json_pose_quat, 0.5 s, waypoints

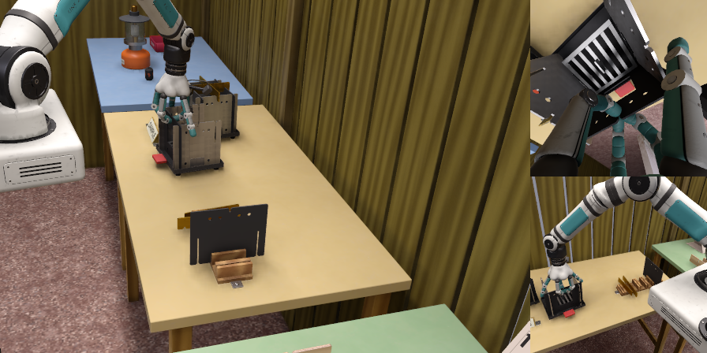R 505 405 956, -9 0 -100, -100 1 9, 1, tips 0 -7 132, 100 -33 140, 5 7 134, -6 7 134, -89 -29 145. Base. Camera -4 -1126 1637, 42 78 -47, 89 -45 7
{"arm": {"position": [0.505, 0.405, 0.956], "rotation": [0.035, 0.701, -0.711, -0.032], "gripper": 0.001, "thumb": [0.000, -0.007, 0.132], "index": [0.100, -0.033, 0.140], "middle": [0.005, 0.007, 0.134], "ring": [-0.006, 0.007, 0.134], "little": [-0.089, -0.029, 0.145]}, "base": [0.000, 0.000, 0.000]}

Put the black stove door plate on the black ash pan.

{"arm": {"position": [0.505, 0.405, 0.954], "rotation": [0.034, 0.701, -0.711, -0.031], "gripper": 0.004, "thumb": [0.000, -0.009, 0.132], "middle": [0.006, 0.008, 0.134], "ring": [-0.007, 0.009, 0.133]}}
